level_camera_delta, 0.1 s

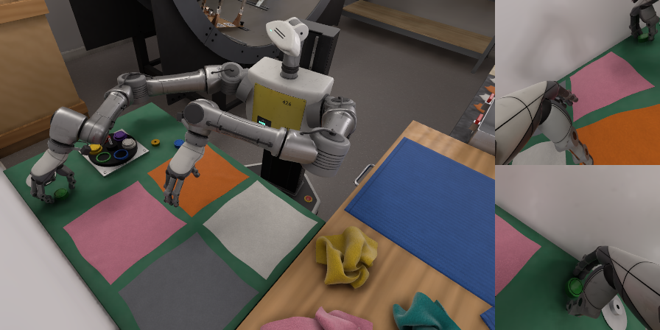R -542 753 584, 0 100 0, -70 0 -72, 51, tips 13 17 134, 26 84 135, 7 85 136, -11 44 71. L -156 688 574, 0 100 0, 50 0 87, 104, tips 9 10 133, 25 -112 135, 7 -113 135, -11 -113 131. Base. Camera 1593, 4 71 70, 100 -6 0

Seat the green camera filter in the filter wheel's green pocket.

R500500501500500500499t501502500i499498500m499498500r499500499 L500500500500500500500
